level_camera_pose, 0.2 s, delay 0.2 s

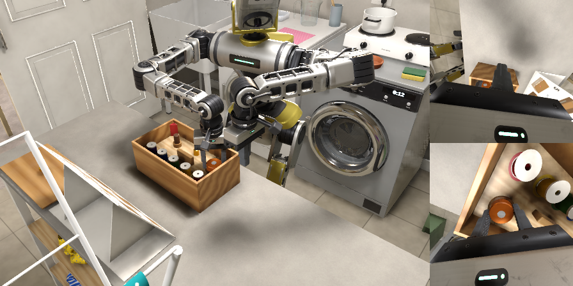R -39 767 927, 0 100 0, -100 0 -2, 49. L 50 650 793, 0 100 0, -69 0 -72, 0. Base. Camera 852, -3 59 80, 100 5 0
R490692482500600500400500498049 L512662448500600500431500428000 B500500500

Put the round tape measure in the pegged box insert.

R490693482500600500400500498043
